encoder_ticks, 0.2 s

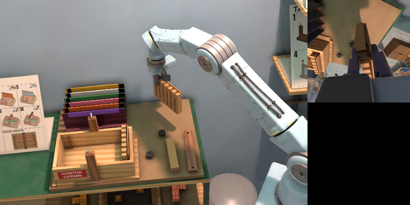R joints 15 53 -12 62 -10 76 -22, 681 -231 201, 2 0 -100, -45 -89 -1, 23. Torso joints 588. Base. Camera 40 873 1218, 39 -64 -66, -88 -46 -7
2219,2656,1911,2748,1932,2916,1800,23,588,0,0,2048

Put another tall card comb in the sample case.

2198,2632,1974,2753,1877,2927,1620,0,588,0,0,2048
